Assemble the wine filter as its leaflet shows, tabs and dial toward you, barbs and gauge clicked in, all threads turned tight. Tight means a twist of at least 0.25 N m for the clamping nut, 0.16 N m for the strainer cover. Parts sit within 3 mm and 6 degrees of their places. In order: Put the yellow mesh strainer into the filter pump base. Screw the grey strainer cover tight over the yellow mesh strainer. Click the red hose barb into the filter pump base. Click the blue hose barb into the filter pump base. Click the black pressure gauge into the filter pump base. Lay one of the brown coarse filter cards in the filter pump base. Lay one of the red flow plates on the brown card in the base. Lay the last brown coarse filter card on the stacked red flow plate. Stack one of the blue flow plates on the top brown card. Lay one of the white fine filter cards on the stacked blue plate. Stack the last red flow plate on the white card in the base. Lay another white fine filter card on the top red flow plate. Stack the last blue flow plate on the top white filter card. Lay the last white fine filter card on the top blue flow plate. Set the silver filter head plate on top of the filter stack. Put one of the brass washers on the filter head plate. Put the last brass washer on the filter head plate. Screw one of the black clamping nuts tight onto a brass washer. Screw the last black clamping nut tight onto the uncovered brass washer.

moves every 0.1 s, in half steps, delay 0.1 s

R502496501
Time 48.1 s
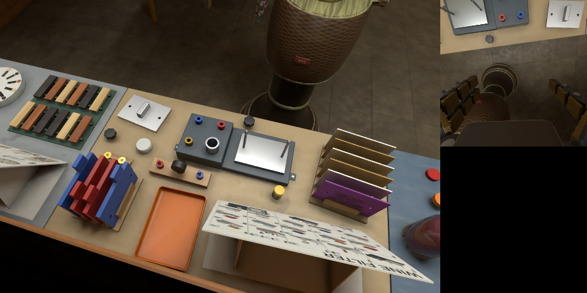C560 R511612423500600501407500536132e579487480

B501497500
B503491502
B506481504
B510471506
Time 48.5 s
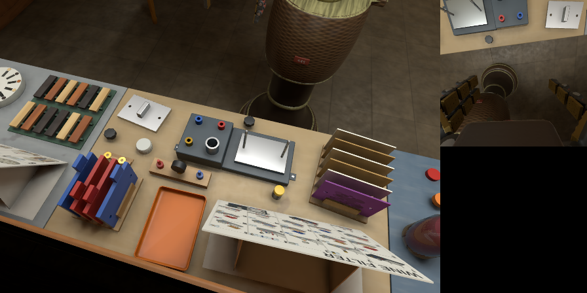C560 R510612423500600501406499535132e578487480

B513462507
B515454509
B518447510
B520440511
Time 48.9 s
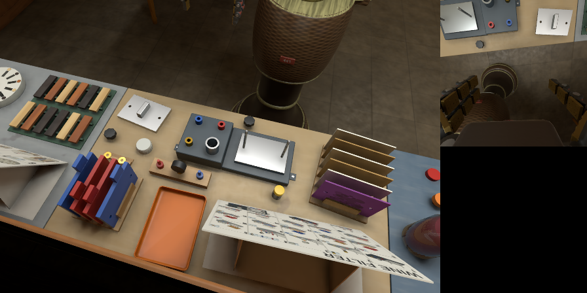C560 R494612421500600501406500533132e563487480

B522436512
B523433513
B524431513
R500498503 B523430513
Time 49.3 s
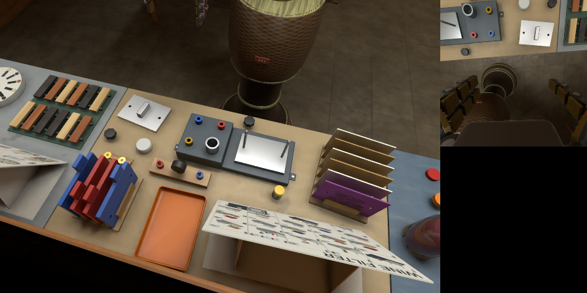C560 R469612418500600501405500530132e537487479

B523431513
B522434513
B521438512
B519444510
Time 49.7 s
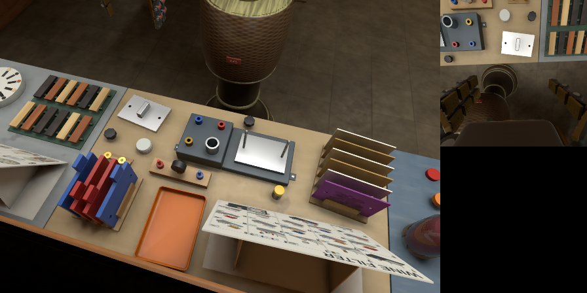C560 R443612414500600501404500526132e509487478

B517450509
B514458508
B511467507
B508476505
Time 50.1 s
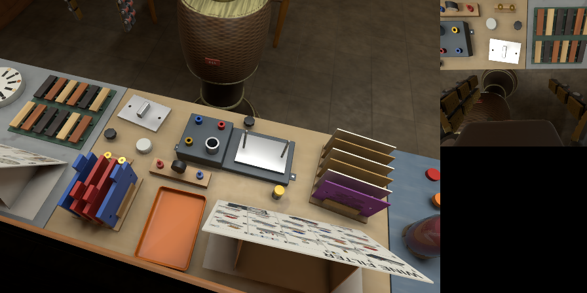C560 R425612411500600501403500524132e488487476

B505486503
hold
hold
hold
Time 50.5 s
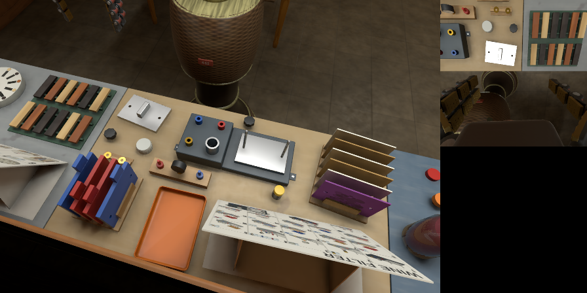C560 R421612410500600501403500523132e481487476

hold
hold
R528510485500500500460
R560524467500498500460
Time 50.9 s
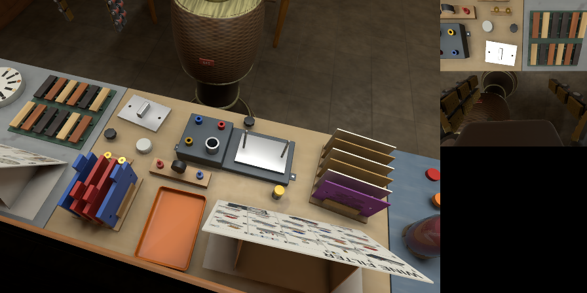C560 R421612410500600501403500523132e481487475

R591538447500496500460
R606544438
R612546432498496499460
R610548431498496499460
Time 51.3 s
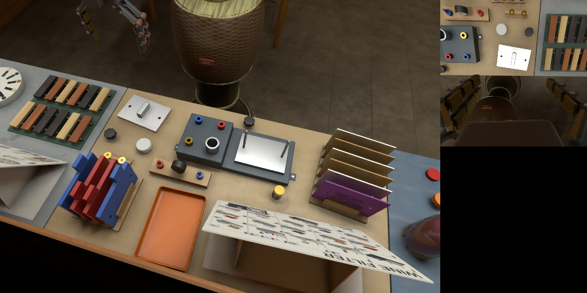C560 R439621398499600502402499522122e483488470

R610546428497496498460
R608546427497496498460
R607546426497496498460
R607546426497496498460
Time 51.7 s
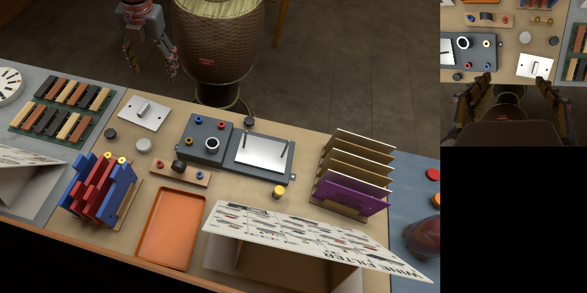C560 R461631383499600502402499519086e487492460

R606546423497496498500
R606546423
R606546423498496496500
R604544422
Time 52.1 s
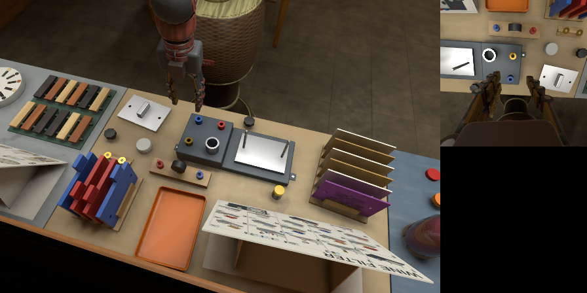C560 R483641367499600501401499517050e493498445

R603544424497496498500
R605544425
R607544426498496499500
R607544426
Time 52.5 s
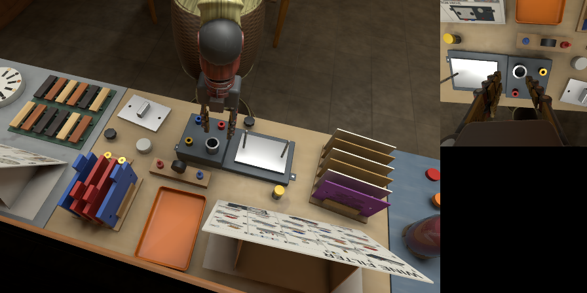C560 R504651352499600501401499514050e501508430

R607544426497496498500
R607544426
R608542427497496498500
R609542430
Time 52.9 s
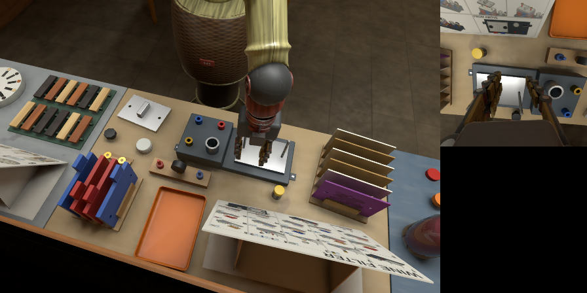C560 R526661336499600501401499512050e512520417

R598540437
R583540449498498496500
R550540467
R522540486497498498500
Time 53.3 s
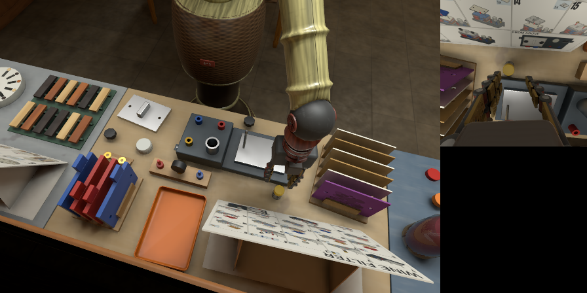C560 R545670324499600501401499510050e523535407

R502524497
hold
hold
hold
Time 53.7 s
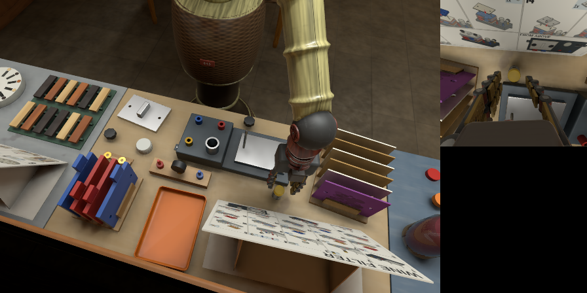C560 R547675323500600500400500510050e525540404

hold
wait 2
R498494503
R497492505
hold
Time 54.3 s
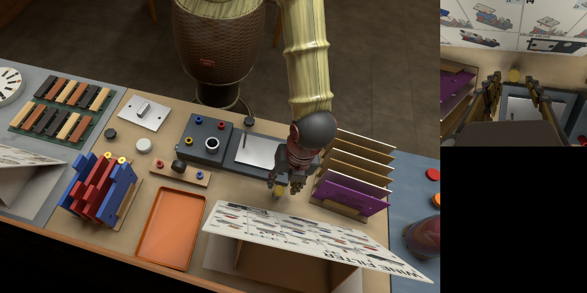C560 R547675323500600500400500510050e525540404

R498494503
hold
hold
R497510498
R496522495
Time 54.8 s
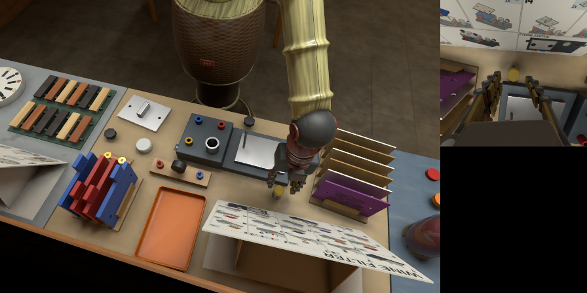C560 R546675323500600500400500510050e525540405

R495530497
R498524499
R498514503
hold
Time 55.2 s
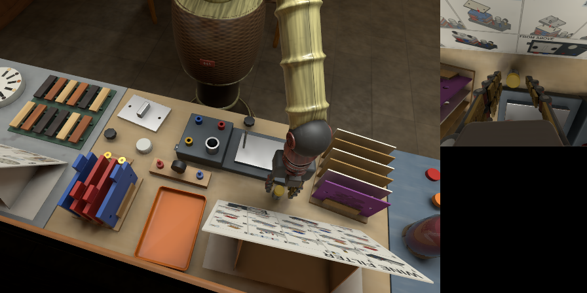C560 R546681322500600500400500510050e525544402

hold
hold
hold
R499496502500500500476
hold
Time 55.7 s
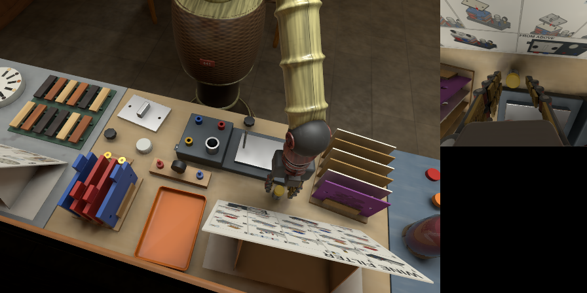C560 R546681322500600500400500510050e525544402

hold
hold
hold
hold
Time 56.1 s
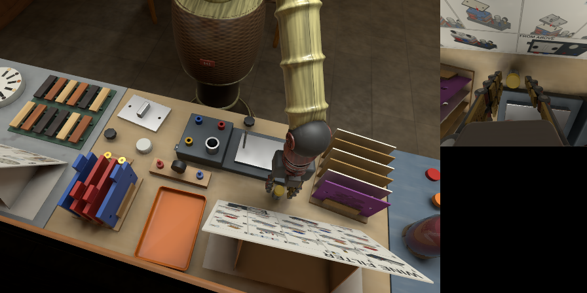C560 R546681322500600500400500510044e525544402

hold
hold
R498490503
R494464505
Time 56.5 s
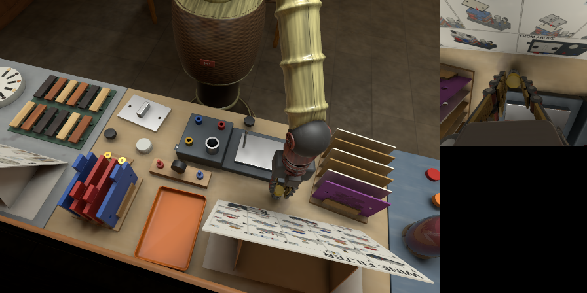C560 R546681322500600500400500510028e525544402

R486434510500498500500
R460420525500496500500
R432428545500494500500
R408448560500494500500
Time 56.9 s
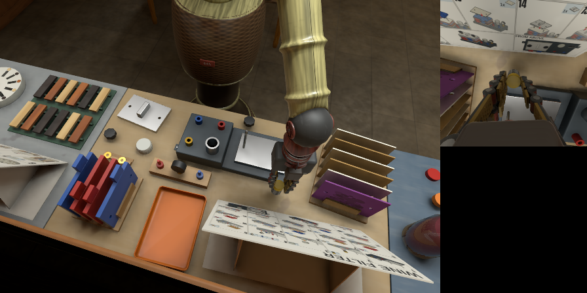C560 R543671324500600500400500508028e523536406

R402462563500494500500
R400470564502494501500
R404468566
R405464568502496501500
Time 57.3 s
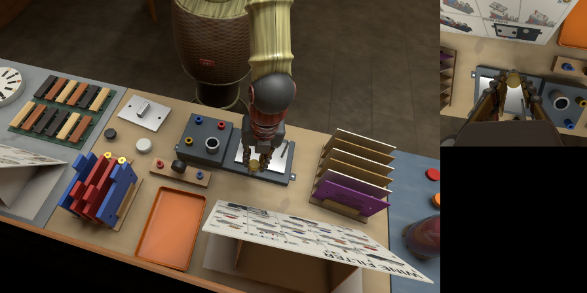C560 R524662336501600499400501504028e512523415

R407458572
R412452568
R422454565502498501500
R442472547
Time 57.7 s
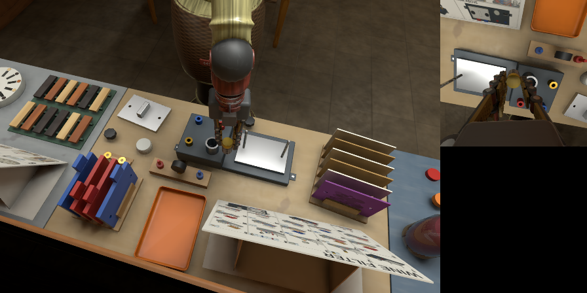C560 R506655350501600499400501502028e503512426

R462498532
R481520516
R494528505
R498520503
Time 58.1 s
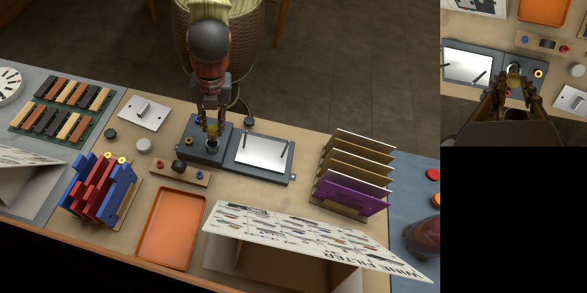C560 R497653357501600500400501501028e499508431

hold
hold
hold
R499496502
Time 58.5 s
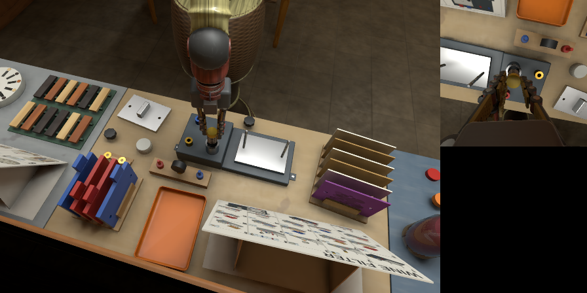C560 R497656357500600500400500501028e499510430

hold
hold
hold
hold
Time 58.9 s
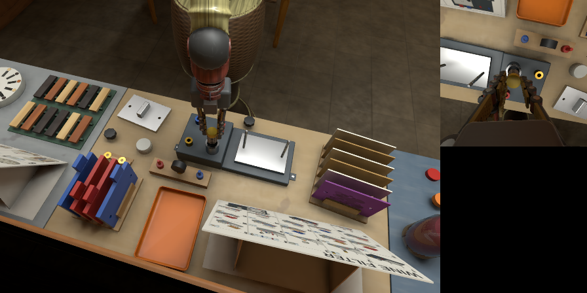C560 R497656357500600500400500501028e499510429

R498500499
R500504497502500501500
R498508496
R500508497
R499508502
